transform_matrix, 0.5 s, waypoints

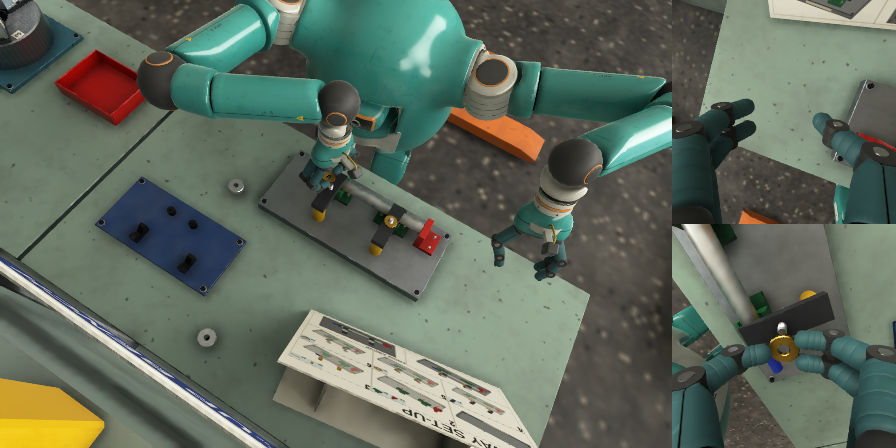R 337 -10 978, 0 1 -100, 86 -51 -1, 20, tips 0 -20 130, 12 17 131, -12 18 130. L 398 396 1035, 32 16 -93, 9 -99 -14, 55, tips 0 37 146, 12 -36 147, -12 -35 146. Camera 803 106 1766, -43 -7 -90, -36 93 9
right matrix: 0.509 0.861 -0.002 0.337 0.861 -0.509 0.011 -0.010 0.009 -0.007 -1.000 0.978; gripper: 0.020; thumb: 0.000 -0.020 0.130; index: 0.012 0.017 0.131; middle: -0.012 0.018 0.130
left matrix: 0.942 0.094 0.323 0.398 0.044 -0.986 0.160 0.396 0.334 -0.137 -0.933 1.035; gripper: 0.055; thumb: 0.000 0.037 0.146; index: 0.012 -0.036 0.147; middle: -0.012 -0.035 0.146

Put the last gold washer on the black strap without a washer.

right matrix: 0.509 0.861 -0.002 0.340 0.861 -0.509 0.011 -0.002 0.008 -0.007 -1.000 0.970; gripper: 0.005; thumb: 0.000 -0.015 0.127; index: 0.012 0.013 0.129; middle: -0.012 0.014 0.129
left matrix: 0.942 0.094 0.323 0.398 0.044 -0.986 0.160 0.396 0.334 -0.136 -0.933 1.035; thumb: 0.000 0.037 0.145; index: 0.012 -0.035 0.146
